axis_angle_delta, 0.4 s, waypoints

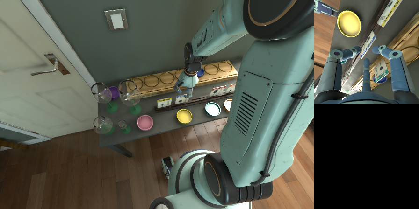R 370 -43 136, -7 0 -100, 100 0 -7, 33, tips 0 -24 147, 21 12 146, -21 12 146. Base. Head -14 62. Camera 34 195 717, 45 -11 -88, -24 -97 0

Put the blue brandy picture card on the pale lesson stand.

position: 0.0 0.0 -6.6; gripper: 3.3; thumb: 0.0 -0.1 0.0; index: 0.0 0.0 0.0; middle: 0.1 0.0 0.0
base: 0.0 0.0 0.0
head: 0.1 0.0
